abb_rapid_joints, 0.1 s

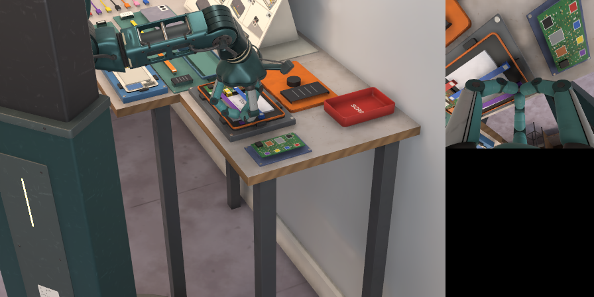R joints 52 -14 111 27 -67 135, 281 -182 31, 0 0 -100, -98 18 0, 6, tips 0 -12 136, 9 5 135, -11 6 137. Torso joints 770. Base. Camera -898 -745 836, 74 38 -56, 44 -90 -4
MoveAbsJ [52.0,-14.1,111.0,27.4,-67.5,134.6], vmax, fine, tool0;
g_MoveTo 6.4;
Set_thumb [0.0,-12.2,136.4];
Set_index [8.6,5.0,135.2];
Set_middle [-10.7,6.2,136.6];
Set_torso [770.2];
Set_base [0.0,0.0,0.0];

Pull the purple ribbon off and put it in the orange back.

MoveAbsJ [52.0,-14.0,112.3,27.2,-68.7,135.3], vmax, fine, tool0;
g_MoveTo 0.0;
Set_thumb [0.0,-5.7,131.8];
Set_index [1.8,1.1,129.6];
Set_middle [-1.6,0.3,129.6];
Set_base [-0.1,0.0,0.0];
